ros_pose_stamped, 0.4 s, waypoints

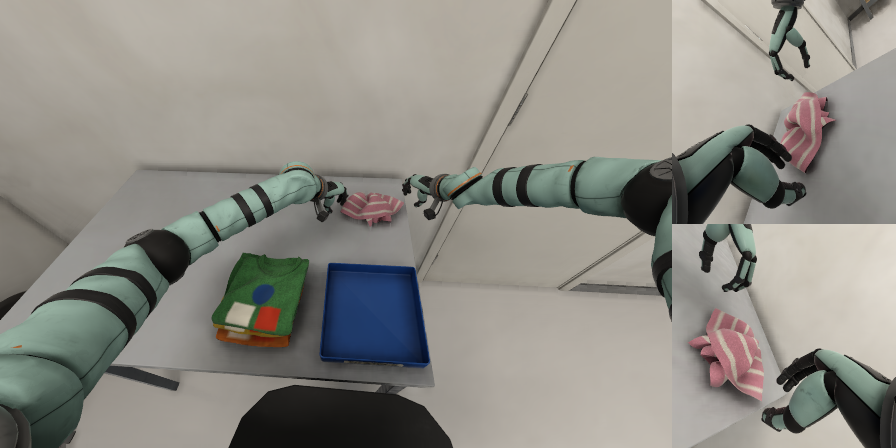R 664 -166 85, 27 3 -96, 80 54 24, 32, tips 12 17 104, 18 62 105, 3 62 105. L 629 51 72, 17 0 -99, -74 67 -13, 30, tips 13 -18 104, 17 -60 105, 3 -60 105. Base. Camera 125 7 595, 64 6 -77, 8 -100 -1
right_pose: {position: {x: 0.6642, y: -0.1663, z: 0.0849}, orientation: {x: 0.471, y: 0.872, z: 0.079, w: 0.111}}
right_gripper: {position: 0.0325}
right_thumb: {thumb_x: 0.0122, thumb_y: 0.0171, thumb_z: 0.1045}
right_index: {index_x: 0.0176, index_y: 0.0621, index_z: 0.1053}
right_middle: {middle_x: 0.0035, middle_y: 0.0622, middle_z: 0.1055}
left_pose: {position: {x: 0.6286, y: 0.0514, z: 0.0721}, orientation: {x: -0.407, y: 0.909, z: -0.036, w: 0.078}}
left_gripper: {position: 0.0296}
left_thumb: {thumb_x: 0.0127, thumb_y: -0.0182, thumb_z: 0.1045}
left_index: {index_x: 0.0173, index_y: -0.0605, index_z: 0.1053}
left_middle: {middle_x: 0.0031, middle_y: -0.0604, middle_z: 0.1050}
base: {forward: 0.0000, left: 0.0000, turn_left: 0.000}

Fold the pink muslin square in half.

right_pose: {position: {x: 0.6490, y: -0.1687, z: 0.0567}, orientation: {x: 0.427, y: 0.855, z: 0.262, w: 0.136}}
right_gripper: {position: 0.0358}
right_thumb: {thumb_x: 0.0122, thumb_y: 0.0152, thumb_z: 0.1045}
right_index: {index_x: 0.0176, index_y: 0.0641, index_z: 0.1053}
right_middle: {middle_x: 0.0035, middle_y: 0.0642, middle_z: 0.1054}
left_pose: {position: {x: 0.6531, y: 0.0303, z: 0.0582}, orientation: {x: -0.477, y: 0.873, z: -0.086, w: 0.053}}
left_gripper: {position: 0.0295}
left_thumb: {thumb_x: 0.0128, thumb_y: -0.0180, thumb_z: 0.1045}
left_middle: {middle_x: 0.0031, middle_y: -0.0605, middle_z: 0.1050}
base: {forward: 0.0001, left: -0.0002, turn_left: 0.000}
